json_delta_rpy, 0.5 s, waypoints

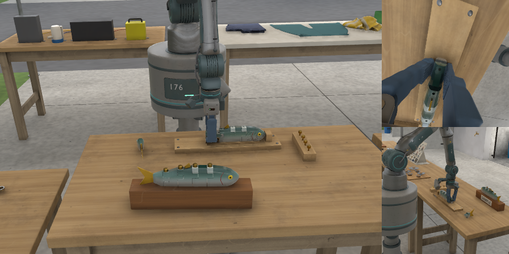R 453 150 38, -2 1 -100, -99 -16 2, 26. Base. Camera 1603 261 631, -89 -14 -44, -14 99 -2

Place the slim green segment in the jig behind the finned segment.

{"arm": {"position": {"x": -2.2, "y": 8.4, "z": -0.3}, "rotation": {"roll": -0.1, "pitch": 0.2, "yaw": 0.1}, "grip": 0.23}, "base": {"forward": 0.0, "left": 0.1, "turn_left": 0.0}}
